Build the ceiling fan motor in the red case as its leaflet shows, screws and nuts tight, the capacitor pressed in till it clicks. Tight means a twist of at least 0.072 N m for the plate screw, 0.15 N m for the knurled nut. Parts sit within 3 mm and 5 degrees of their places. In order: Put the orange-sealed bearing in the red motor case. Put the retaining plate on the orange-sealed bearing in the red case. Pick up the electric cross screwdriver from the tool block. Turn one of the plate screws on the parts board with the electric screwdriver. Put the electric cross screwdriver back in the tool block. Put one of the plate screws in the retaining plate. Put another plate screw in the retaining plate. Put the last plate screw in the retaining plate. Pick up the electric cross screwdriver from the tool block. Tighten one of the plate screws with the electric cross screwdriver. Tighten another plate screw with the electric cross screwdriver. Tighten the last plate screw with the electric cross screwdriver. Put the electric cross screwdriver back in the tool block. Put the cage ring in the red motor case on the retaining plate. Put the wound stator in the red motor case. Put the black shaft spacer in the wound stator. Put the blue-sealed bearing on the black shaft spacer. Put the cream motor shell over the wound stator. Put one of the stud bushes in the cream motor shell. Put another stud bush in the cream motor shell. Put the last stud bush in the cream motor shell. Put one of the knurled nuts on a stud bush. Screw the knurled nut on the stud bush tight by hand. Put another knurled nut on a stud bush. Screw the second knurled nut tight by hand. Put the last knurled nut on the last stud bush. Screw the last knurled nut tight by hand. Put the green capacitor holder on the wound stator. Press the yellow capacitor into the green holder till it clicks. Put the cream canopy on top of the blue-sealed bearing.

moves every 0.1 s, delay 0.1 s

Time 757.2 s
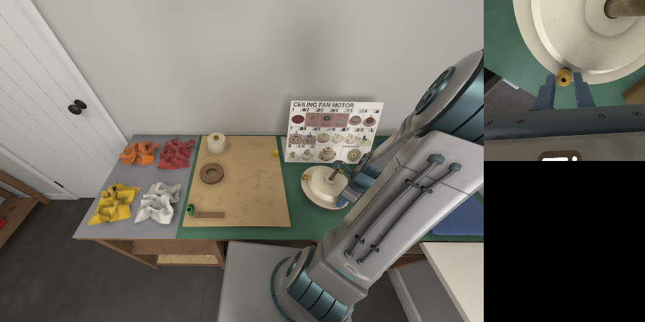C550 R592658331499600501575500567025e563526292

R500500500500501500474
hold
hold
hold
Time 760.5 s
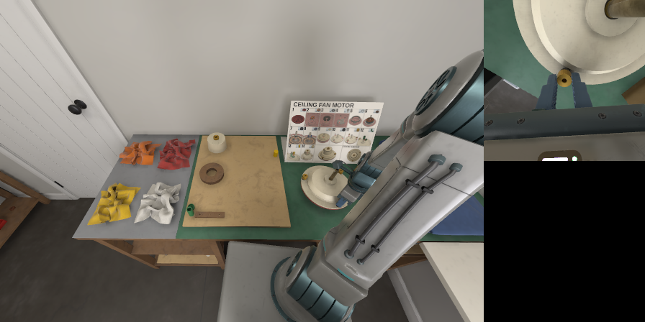C550 R592658331499600501576500565020e563526292

R500500500500548500500
R500500500500551500500
R500500499500551500500
R500499499500550500514
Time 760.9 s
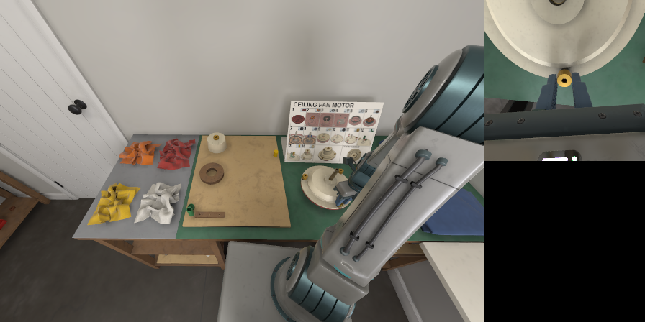C550 R592658332500600502600500508020e560526295

R500499499500534500506
hold
R500500500500486500500
R500501500500463500500
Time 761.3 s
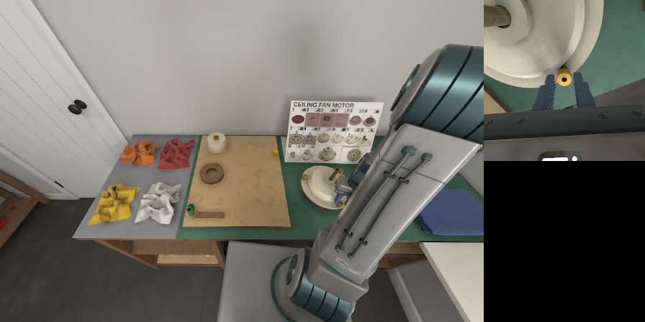C550 R593657332501600502592500460026e557526296

R500501500500451500500
R500500500500449500500
R500500500500449500500
R500500500500451500500
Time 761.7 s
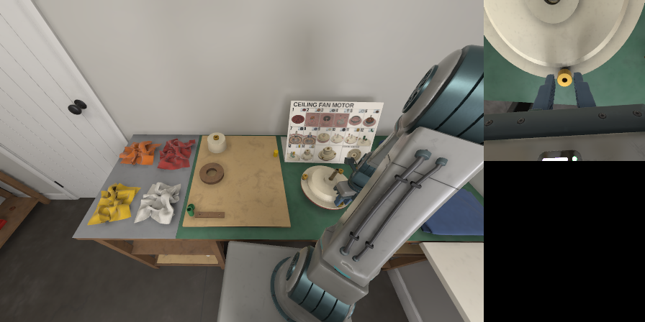C550 R592658331500600502598500521026e561526294

R500500500500466500500
R500500500500486500500
hold
R500500500500500500474
